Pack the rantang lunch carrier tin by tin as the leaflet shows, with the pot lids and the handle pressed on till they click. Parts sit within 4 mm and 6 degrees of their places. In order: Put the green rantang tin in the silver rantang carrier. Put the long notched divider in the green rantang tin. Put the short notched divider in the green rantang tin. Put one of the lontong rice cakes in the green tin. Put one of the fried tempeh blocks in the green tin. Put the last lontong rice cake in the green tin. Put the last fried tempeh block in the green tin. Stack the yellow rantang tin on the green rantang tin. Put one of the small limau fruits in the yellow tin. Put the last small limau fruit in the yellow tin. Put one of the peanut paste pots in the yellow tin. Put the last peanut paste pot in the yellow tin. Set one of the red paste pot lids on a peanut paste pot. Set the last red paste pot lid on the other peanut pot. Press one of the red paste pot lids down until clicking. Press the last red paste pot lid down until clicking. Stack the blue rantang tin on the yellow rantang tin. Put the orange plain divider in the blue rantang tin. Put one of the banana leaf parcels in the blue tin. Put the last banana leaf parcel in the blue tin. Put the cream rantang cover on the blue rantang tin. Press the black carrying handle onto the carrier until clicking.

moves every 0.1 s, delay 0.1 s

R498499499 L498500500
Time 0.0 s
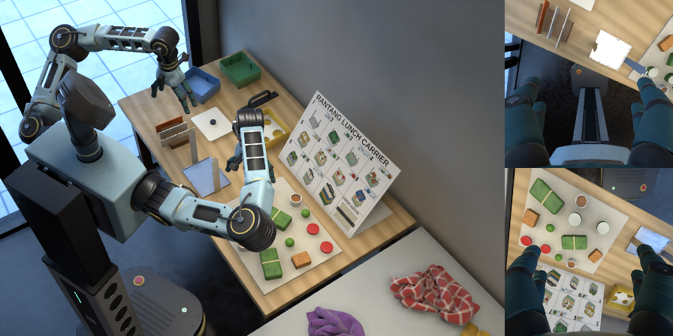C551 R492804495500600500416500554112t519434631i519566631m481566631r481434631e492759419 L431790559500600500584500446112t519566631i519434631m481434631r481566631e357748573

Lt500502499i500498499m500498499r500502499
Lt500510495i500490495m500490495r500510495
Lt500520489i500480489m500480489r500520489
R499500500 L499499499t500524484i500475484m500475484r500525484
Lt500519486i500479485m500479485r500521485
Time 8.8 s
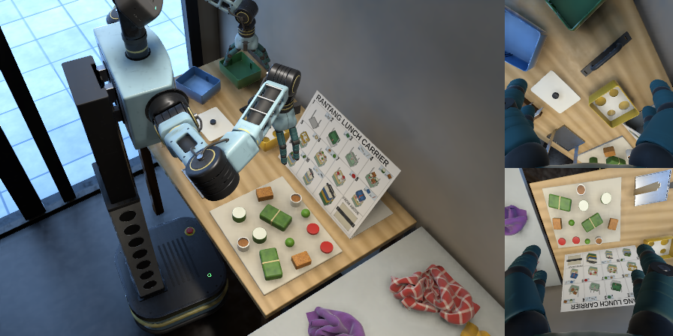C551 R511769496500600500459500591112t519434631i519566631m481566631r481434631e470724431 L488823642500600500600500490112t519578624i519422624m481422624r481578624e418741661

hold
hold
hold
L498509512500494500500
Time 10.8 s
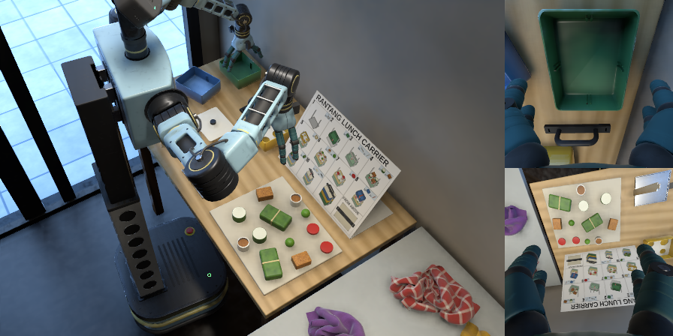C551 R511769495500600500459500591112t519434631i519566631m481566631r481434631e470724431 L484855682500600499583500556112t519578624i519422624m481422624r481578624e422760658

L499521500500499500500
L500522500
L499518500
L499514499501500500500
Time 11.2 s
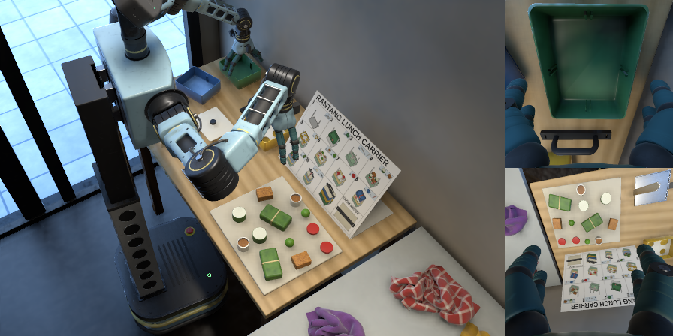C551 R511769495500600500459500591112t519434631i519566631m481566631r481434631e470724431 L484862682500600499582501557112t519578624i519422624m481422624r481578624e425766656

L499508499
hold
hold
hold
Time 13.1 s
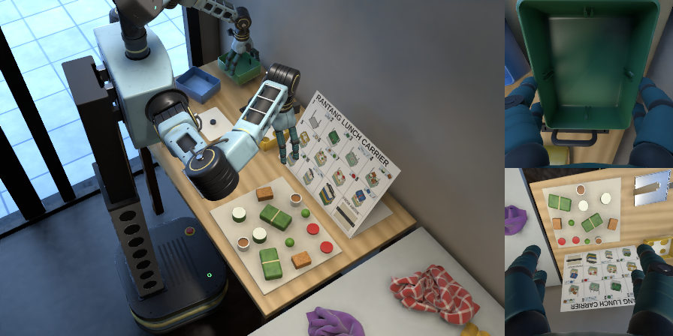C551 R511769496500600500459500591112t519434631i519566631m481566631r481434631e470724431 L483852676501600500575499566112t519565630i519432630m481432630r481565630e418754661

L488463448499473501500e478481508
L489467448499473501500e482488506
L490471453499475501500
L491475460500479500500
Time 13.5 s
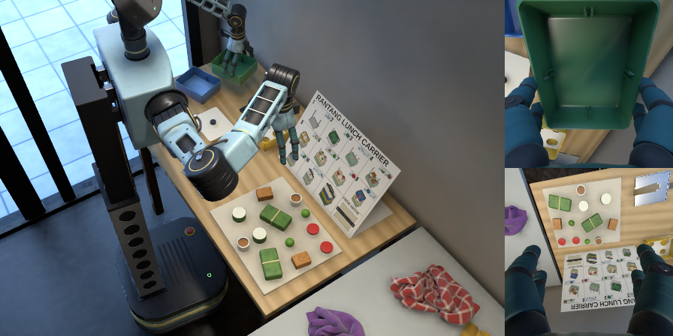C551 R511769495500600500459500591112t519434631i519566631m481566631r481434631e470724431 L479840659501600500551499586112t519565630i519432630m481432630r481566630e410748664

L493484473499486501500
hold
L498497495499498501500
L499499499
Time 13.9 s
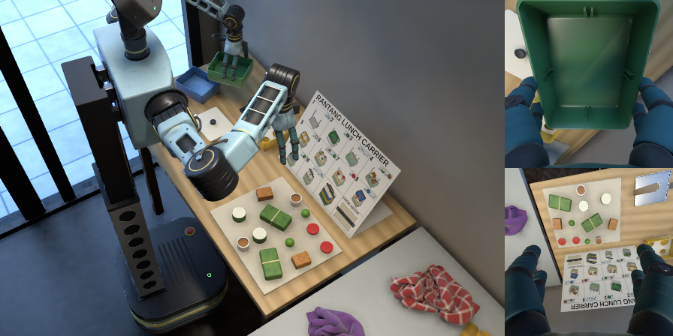C551 R511769495500600500459500591112t519434631i519566631m481566631r481434631e471724431 L477835650500600500536500593112t519565630i519432630m481432630r481566630e409747664

hold
hold
hold
B496499500
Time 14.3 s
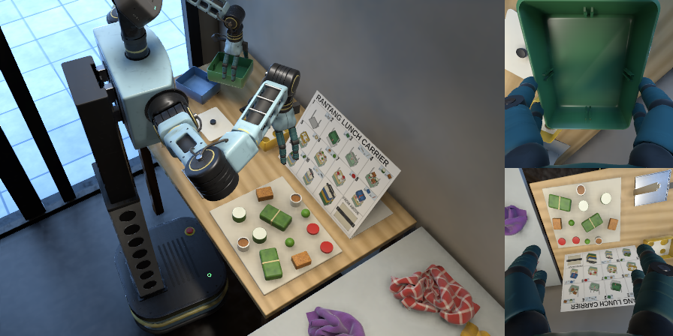C551 R511769495500600500459500591112t519434631i519566631m481566631r481434631e471724431 L477835650500600500536500593112t519565630i519432630m481432630r481566630e409747664

B485498500
B470496499
B456494499
B446492499
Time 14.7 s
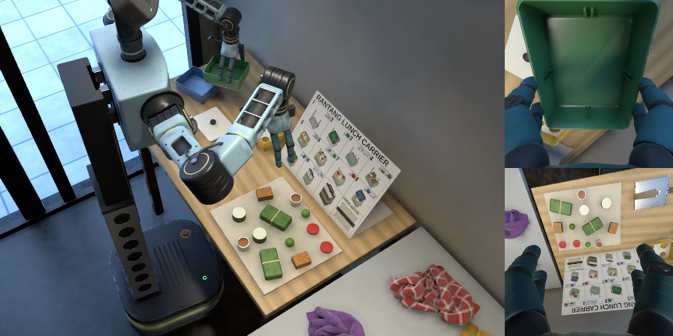C551 R503769491499600500459500591112t519434631i519566631m481566631r481434631e461724425 L469835645500600500537501593112t519565630i519432630m481432630r481566630e399747658

B441491499
B443492498
B450493499
B461494499
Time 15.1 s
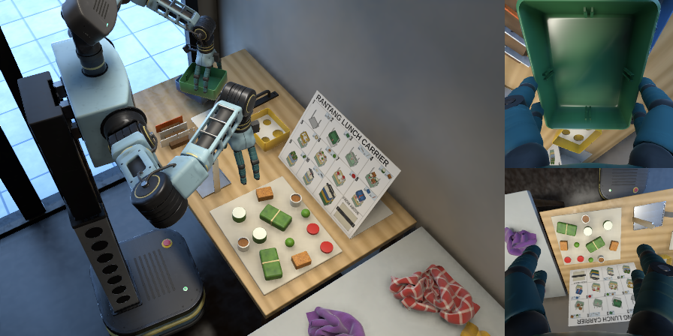C551 R481769475500600500459500591112t519434631i519566631m481566631r481434631e441724412 L448834631500600500537500593112t519565630i519432630m481432630r481566630e381747646

B476496500
hold
hold
hold
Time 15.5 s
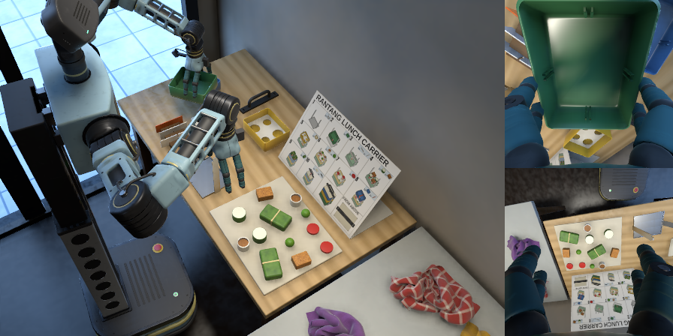C551 R476769473500600500459500591112t519434631i519566631m481566631r481434631e436723409 L443834628500600500537500593112t519565630i519432630m481432630r481566630e376747642

hold
hold
hold
L494488486500494500500
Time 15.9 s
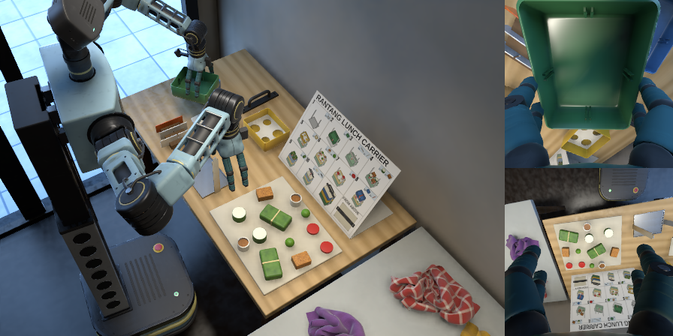C551 R477769473500600500459500591112t519434631i519566631m481566631r481434631e436724409 L444835628500600500537500593112t519565630i519432630m481432630r481566630e376747642

L493479474500487500500
L491468461500480500500
L488463453500476500500
L486463453500476500500
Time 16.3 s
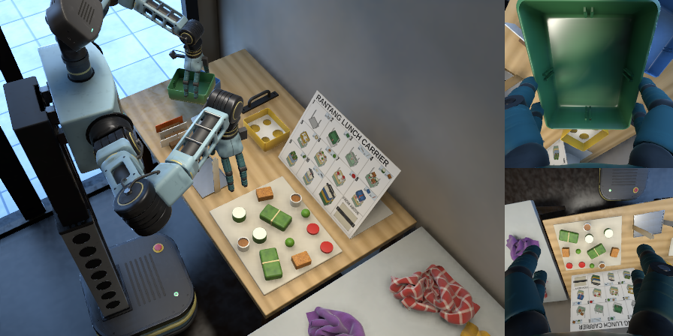C551 R477769473500600500459500591112t519434631i519566631m481566631r481434631e436724409 L442826617501600500518500598112t519565630i519432630m481432630r481566630e374744643

L487467458500479500500
L491478473500486501500
hold
hold
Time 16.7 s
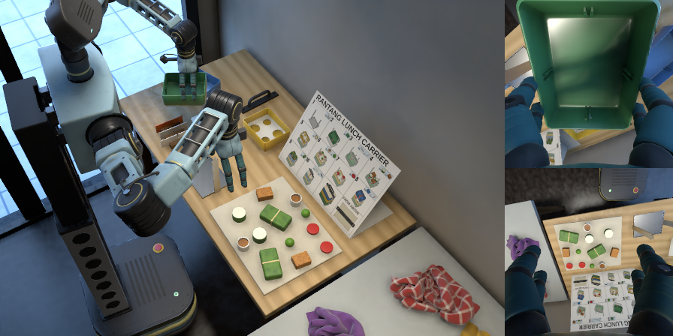C551 R477769473500600500459500591112t519434631i519566631m481566631r481434631e436724409 L438818606501600501499499600112t519565630i519432630m481432630r481566630e374741642

L499499499
hold
L499498496500501500500
L502495484500507500500
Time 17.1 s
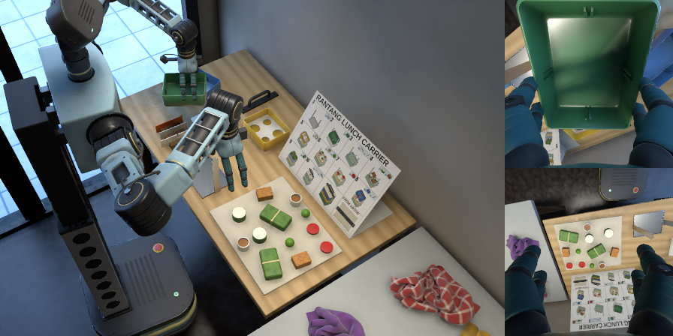C551 R477769473500600500459500591112t519434631i519566631m481566631r481434631e436724409 L438818606500600500499500600112t519565630i519432630m481432630r481566630e374741642

R499500499 L506491470500513501500e524490493
L511487454500521501500
L514484444500525502500
L514483437500528502500
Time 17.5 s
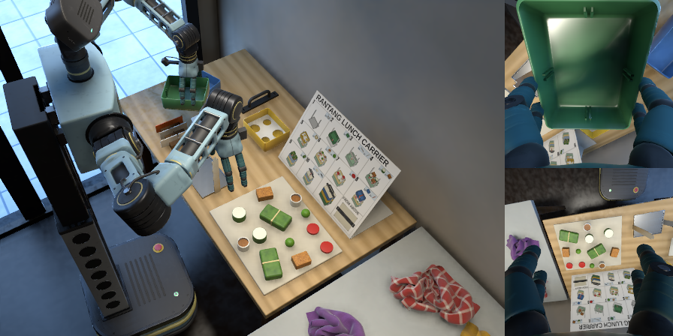C551 R477769473500600500459500591112t519434631i519566631m481566631r481434631e436724409 L442814593499600501519499598112t519565630i519432630m481432630r481566630e385738639

L514483435500528502500
L514483435500529501500
L514484436499529500500
L514485436499529500500e545494461
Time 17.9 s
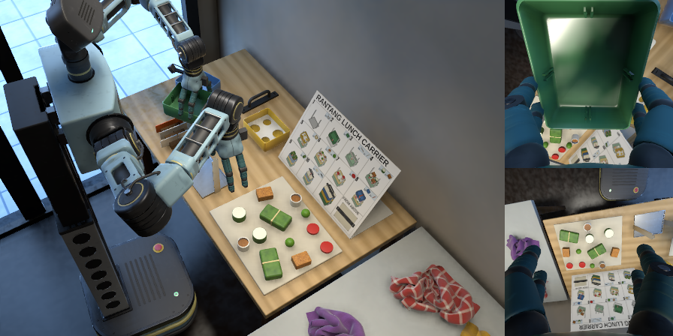C551 R477769473500600500459500591112t519434631i519566631m481566631r481434631e436724409 L447809571497600502551499586112t519565630i519432630m481432630r481566630e402735628

L514488436499529500500e543494456
L514495436500529500500
L513505439500528500500
L509518453501521501500
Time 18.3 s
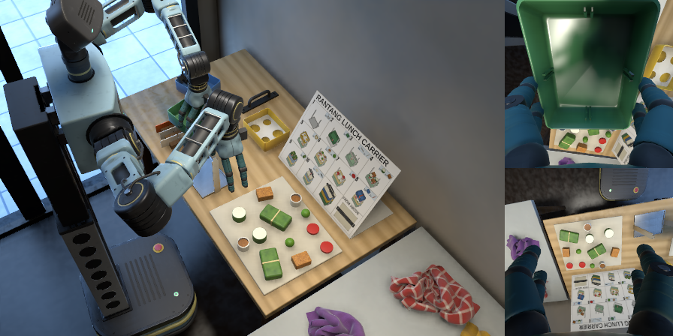C551 R477769473500600500459500591112t519434631i519566631m481566631r481434631e436724409 L452807550497600504577500564112t519565630i519432630m481432630r481566630e417734613

L505527471502513502500
L501523488
L500512497501502500500
hold
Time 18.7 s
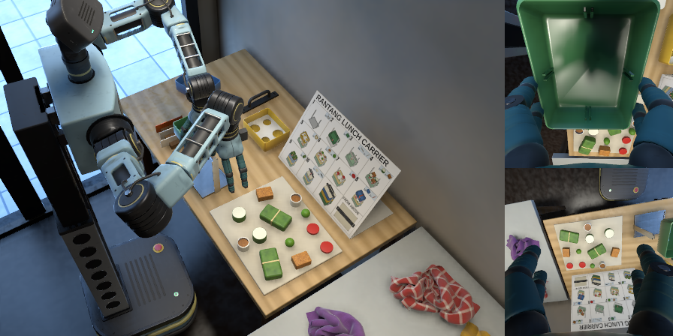C551 R477769473500600500459500591112t519434631i519566631m481566631r481434631e436723409 L454815542496600506584500555112t519565630i519432630m481432630r481566630e423738604

hold
L498499501
hold
L499501501
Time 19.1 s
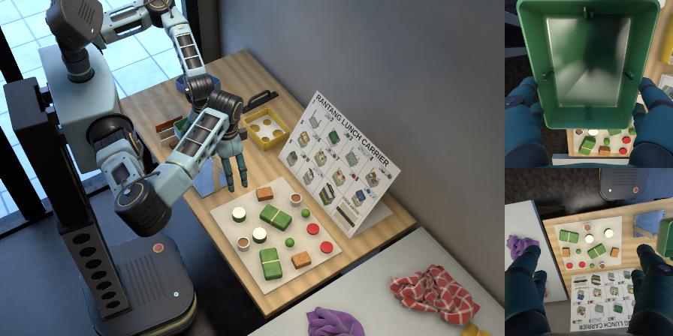C551 R477769473500600500459500591112t519434631i519566631m481566631r481434631e436724409 L454815542496600506584500555112t519565630i519432630m481432630r481566630e423738604

L500503502501500500500
L500505503
L500505503
L500505502
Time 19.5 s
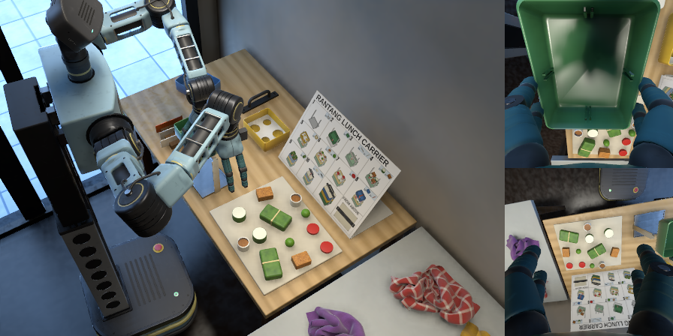C551 R477769473500600500459500591112t519434631i519566631m481566631r481434631e436724409 L454816543496600507584499555112t519565630i519432630m481432630r481566630e423739604

L501505501
L501505501
L501505500
L500504499
